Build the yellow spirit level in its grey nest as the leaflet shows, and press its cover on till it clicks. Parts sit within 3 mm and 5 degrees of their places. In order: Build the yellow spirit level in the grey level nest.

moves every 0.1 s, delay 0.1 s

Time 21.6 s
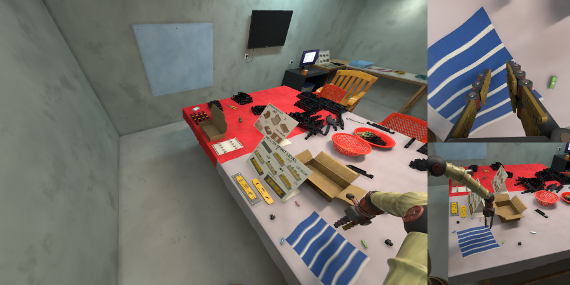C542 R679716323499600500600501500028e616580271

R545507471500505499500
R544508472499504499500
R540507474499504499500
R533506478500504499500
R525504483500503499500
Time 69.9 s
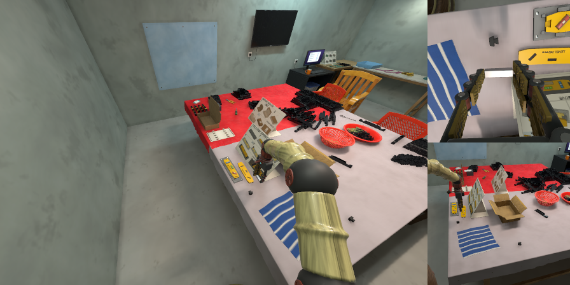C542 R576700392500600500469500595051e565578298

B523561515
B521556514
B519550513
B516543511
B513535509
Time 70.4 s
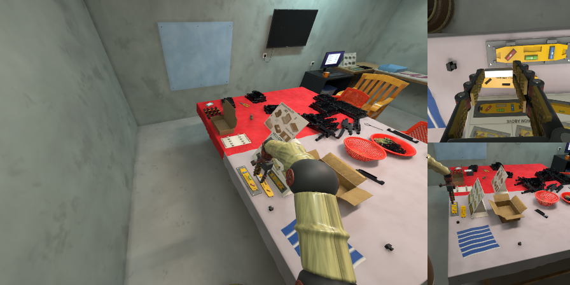C542 R577700391500600500469500595051e565578298

B510526507
B507517504
hold
hold
hold
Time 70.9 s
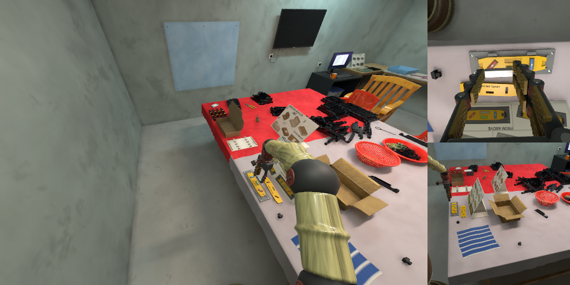C542 R577700391500600500469500595051e563578300

hold
hold
hold
hold
hold
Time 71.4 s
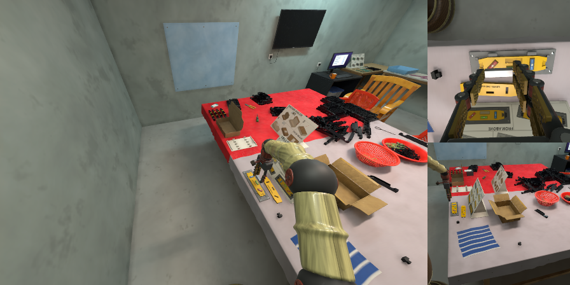C542 R576700392500600500469500595051e562578301

R501510505
R500523512
R500537518
R500541522
R500540518
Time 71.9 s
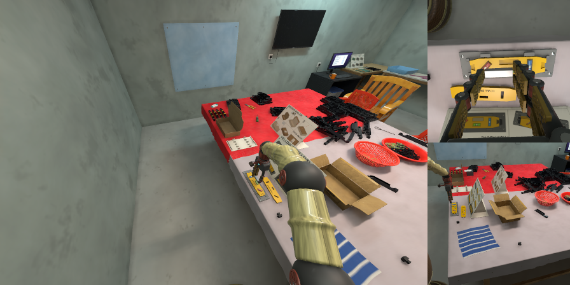C542 R577712398500600499469501595051e563587307

R500534514
R500526507
R500520502
R500510499
hold
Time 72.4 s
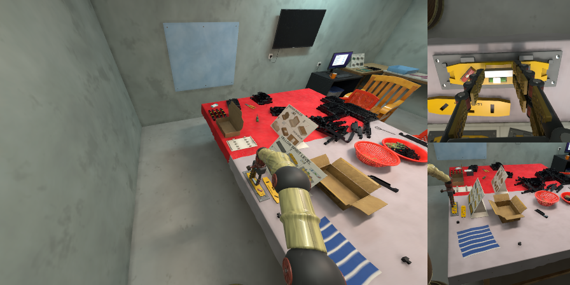C542 R576728404500600500469500595051e563602315

R500498498
hold
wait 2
R500499499
R500500499
R500502498
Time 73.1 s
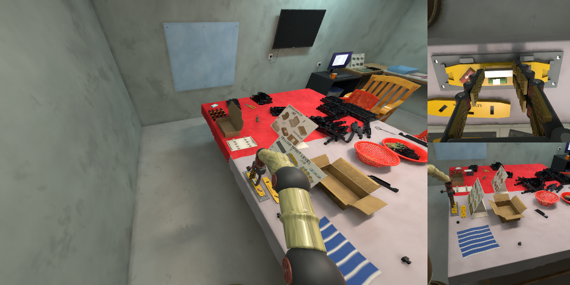C542 R576728404500600500469500595051e563603315

R500502498
R500502498
R500502498
R500502498
R500502499
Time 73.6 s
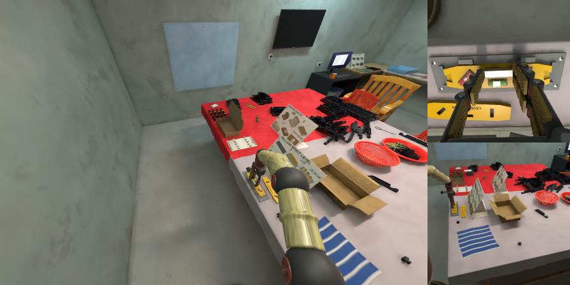C542 R576731404500600500469500595051e563604315

R500502499
R500502499
R501501499
R500498498
hold
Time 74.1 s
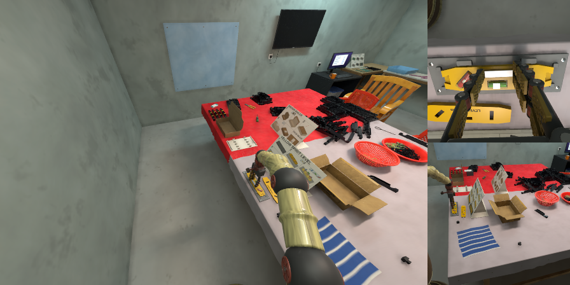C542 R576732404500600500469500595051e563605316

hold
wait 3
R500498499500501500510
R501498499500501500507
R501498499500500500500
hold
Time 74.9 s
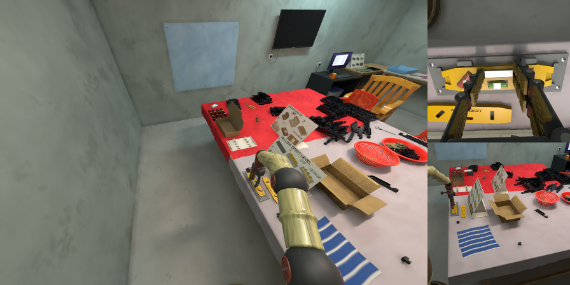C542 R576732404500600500470500595052e563605316

hold
hold
R500494498
R500487499
R500477497500497500484
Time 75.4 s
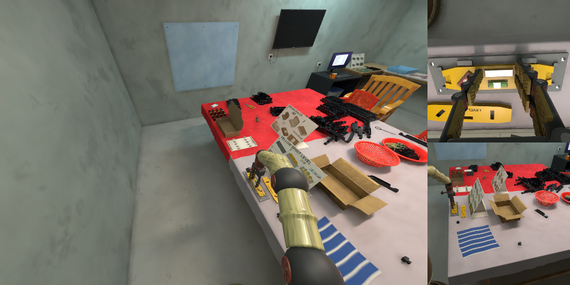C542 R576731403500600500469500595058e563605316

R499467493500490500500
R497464485500482500500
R495470473500473500500
R494479463500467501500
R494483460499466501500
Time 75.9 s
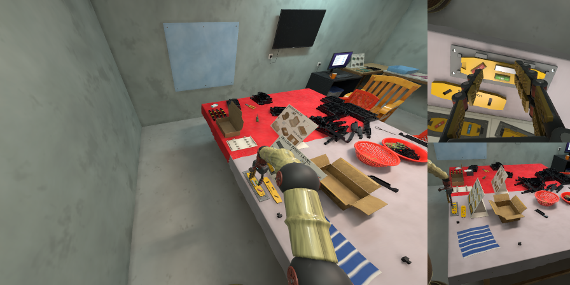C542 R575717396500600501442500581055e562591309

R494484464499469500500
R495489470499476500500
R496494479499484500500
R499496489499492500500
hold
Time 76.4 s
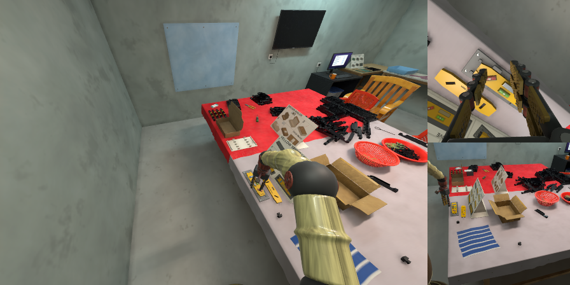C542 R572712382500600501413500549042e561578300

hold
hold
R500498499 B499498498
B497491491
B493479480
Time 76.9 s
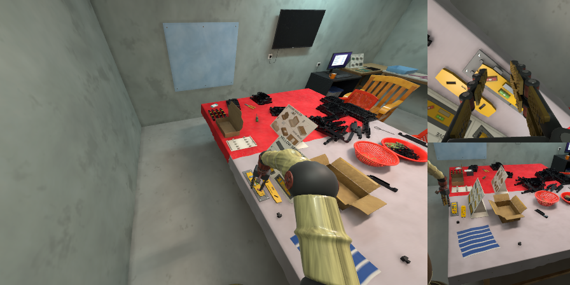C542 R573712381500600500412500548042e560577299

B489467468
B485456458
B481448450
B478442443
B477439440
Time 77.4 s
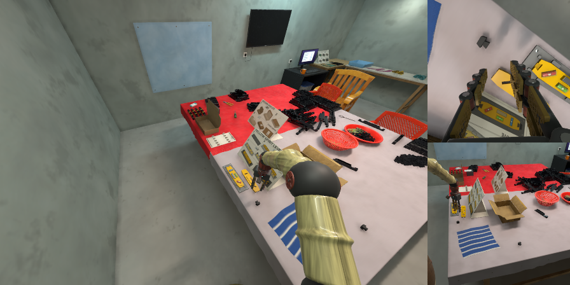C542 R573712380500600500412500548042e557577301

B477438439
B478441442
B480446447
B483453455
B487463464
